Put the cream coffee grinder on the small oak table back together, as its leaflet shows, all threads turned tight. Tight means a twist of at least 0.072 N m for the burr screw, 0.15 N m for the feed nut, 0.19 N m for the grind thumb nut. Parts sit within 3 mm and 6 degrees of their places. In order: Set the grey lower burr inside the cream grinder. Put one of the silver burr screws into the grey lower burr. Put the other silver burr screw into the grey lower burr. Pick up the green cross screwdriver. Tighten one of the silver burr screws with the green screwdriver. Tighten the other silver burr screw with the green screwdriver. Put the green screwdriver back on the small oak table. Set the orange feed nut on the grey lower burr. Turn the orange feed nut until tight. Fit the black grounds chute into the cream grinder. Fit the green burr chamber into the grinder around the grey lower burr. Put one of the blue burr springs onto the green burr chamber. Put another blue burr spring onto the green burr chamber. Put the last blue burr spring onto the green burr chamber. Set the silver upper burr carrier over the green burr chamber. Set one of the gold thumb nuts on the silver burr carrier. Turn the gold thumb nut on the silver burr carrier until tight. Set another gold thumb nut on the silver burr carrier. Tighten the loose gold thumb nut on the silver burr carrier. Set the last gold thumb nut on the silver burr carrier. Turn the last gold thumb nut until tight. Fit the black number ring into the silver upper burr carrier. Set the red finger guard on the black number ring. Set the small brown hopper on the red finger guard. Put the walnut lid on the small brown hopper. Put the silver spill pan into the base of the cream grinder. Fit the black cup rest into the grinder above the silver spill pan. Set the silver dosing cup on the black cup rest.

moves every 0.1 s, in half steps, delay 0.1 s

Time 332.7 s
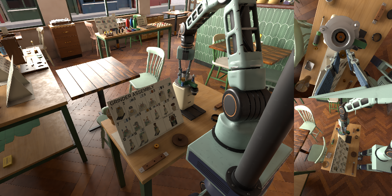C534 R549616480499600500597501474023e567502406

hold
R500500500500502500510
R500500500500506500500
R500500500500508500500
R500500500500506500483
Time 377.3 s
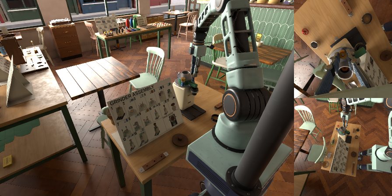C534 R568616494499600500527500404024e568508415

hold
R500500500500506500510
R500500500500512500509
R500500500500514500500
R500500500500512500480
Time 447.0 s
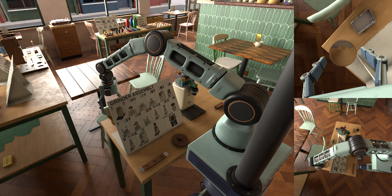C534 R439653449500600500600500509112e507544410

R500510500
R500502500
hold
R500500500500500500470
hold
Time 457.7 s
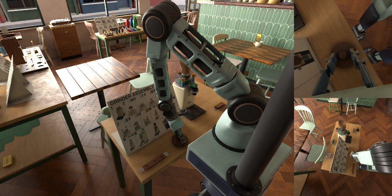C534 R536672410532594512535500406046e507520384

R500500500500500500470
hold
hold
hold
hold
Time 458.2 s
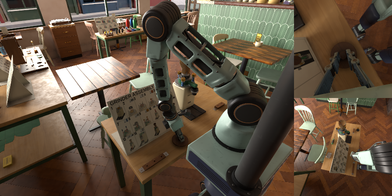C534 R536672410532594512535500406023e507520384

hold
hold
hold
R500480500500500500490
R500458504500498500500
R501440523500490500500
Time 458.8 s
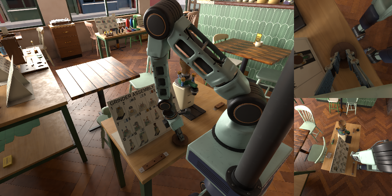C534 R536669410532594512536500407022e508519383

R502428542500482500500
R502422556500476500500
R502418560500474500500
R502416560500472500500
R502416560501472498500
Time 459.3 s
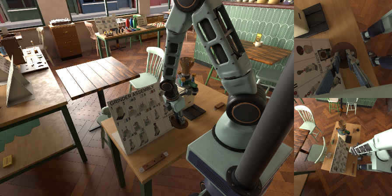C534 R536648423528594518554500416022e528502381

R501416562501472498500
R501418562501472498500
R501418562501472498500
R501416562501472498500
R501416562500472500500
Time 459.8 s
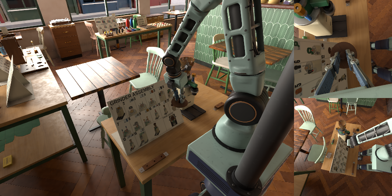C534 R537624440522594525574500433022e550491376

R501416562500472500500
R502418560500472500500
R501418562501472498500
R501416562501472498500
R501416562500472500500
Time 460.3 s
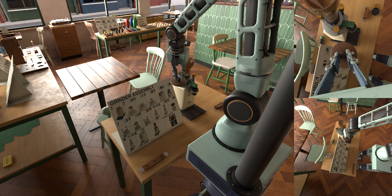C534 R537601457515594530589500455022e561488371

R502418560500474500500
R502418560500472500500
R504420564502470501500
R512426566503470499500
R534448571501468498500
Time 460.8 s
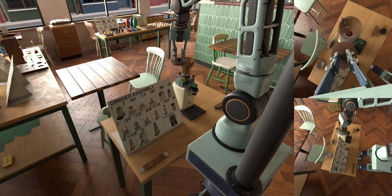C534 R538578474506594533598501481022e564488371

R554476572500468500500
R567504566502470501500
R568522555502474501500
R545534534502484501500
R519536515
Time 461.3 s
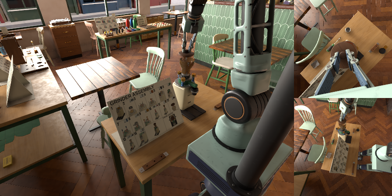C534 R553576491497594533600501508022e563490382

R505522503501498498500
hold
R500500500
hold
hold
R498504499503500499500
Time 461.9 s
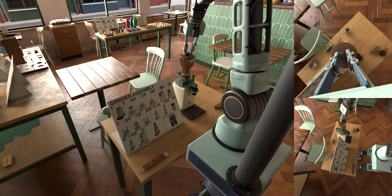C534 R554580492496594534600500509022e563491384

R501508498
R501508498
R500510500
R500510500
R500510500
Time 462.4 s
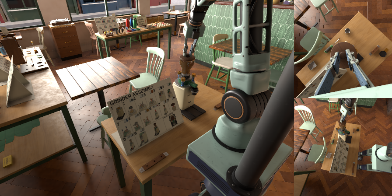C534 R554583492497594535600500509022e563491384

R500508500
R500508500
R500506500
R500504500
R500504500
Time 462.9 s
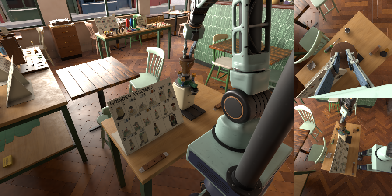C534 R554585492497594535600500509022e563491385

R500506500
hold
R499500502500500500500
R500500500
hold
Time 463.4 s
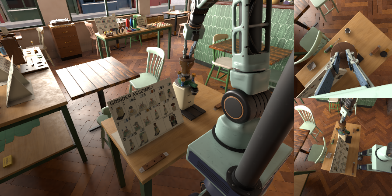C534 R554585492497594535600500509022e563491385

hold
hold
hold
R500500500500500500510
hold
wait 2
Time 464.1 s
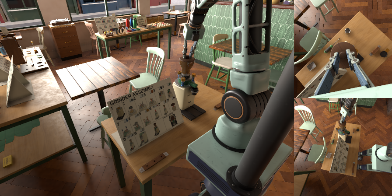C534 R554585492497594535600500509029e563491384

hold
hold
R499482493
R497462485500498500540
R480456482501486498540
R457464483499472497540
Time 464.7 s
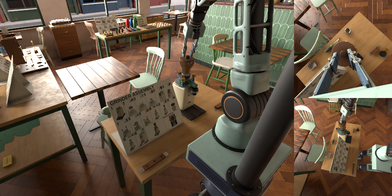C534 R554581490496594535599500510034e564490382

R425484487499456497538
R401502490502440496500
R393518492503434495500
R396528494503436495500
R405546499499438493500
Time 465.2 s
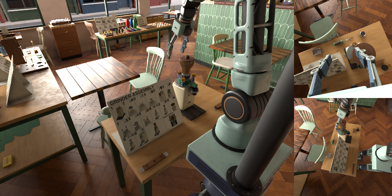C534 R533578486485593532585496553080e563490381

R414560504498442492500
R425576508498448492500
R436586509496454491500
R442590507495458493500
R444592504495458497500
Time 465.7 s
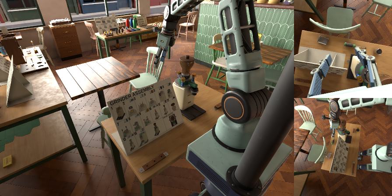C534 R510596487479596520545492589080e555498397

R445592497496458500500
R444592495496458500500
R444592490495460502500
R444592486493460505500
R446592482493460508500
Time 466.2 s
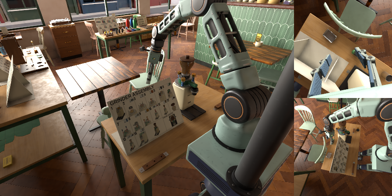C534 R494621486476597505507497600080e548512415

R445592480494462511500
R445590475495464513500
R447590472495464513500
R448586470496466516500
R450582471497468519500
